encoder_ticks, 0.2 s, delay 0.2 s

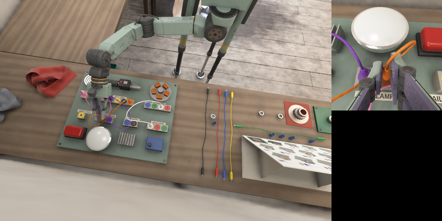R joints 95 80 -68 84 -91 64 -17, 729 -484 68, 74 -1 -68, 0 -100 2, 11. Torso joints 567. Base. Camera 932 -192 772, -35 -1 -94, -12 99 4
3126,2960,1272,2999,1010,2777,1856,11,567,0,0,2048

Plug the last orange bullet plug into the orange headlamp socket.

3135,2963,1239,3036,947,2752,1965,5,567,0,0,2048
